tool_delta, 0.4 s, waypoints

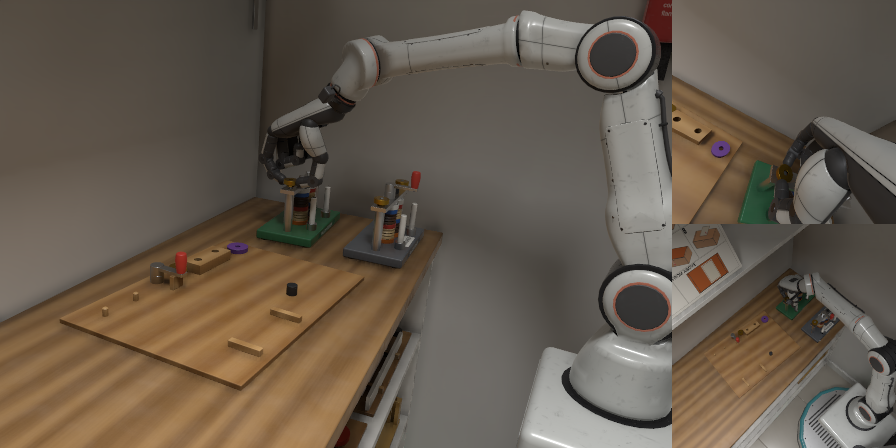R -63 300 1127, 0 100 0, -87 0 50, 12, tips 24 43 154, 25 88 156, 9 64 89, -14 60 80, -31 60 72. Base. Camera 1276, 3 31 95, 100 -9 0

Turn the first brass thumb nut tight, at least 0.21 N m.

R499499500499499552488t501508497i501492497m500500500r500501500l501499500 B500500500
